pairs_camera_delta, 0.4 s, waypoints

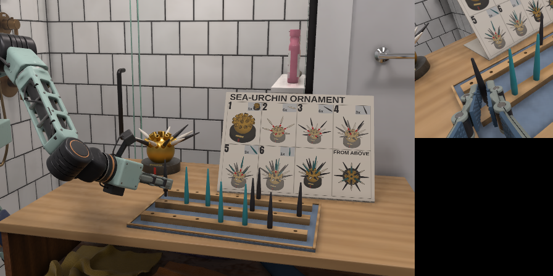R -111 110 1100, 58 24 78, 77 14 -62, 11. Base. Camera 425, 0 -98 -22

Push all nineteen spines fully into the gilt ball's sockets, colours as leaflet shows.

position x=-4 y=-87 z=+19 rotation rx=-4.7 ry=-2.1 rz=-0.2 grip=-11 | base forward=+0 left=+0 turn_left=+0.0
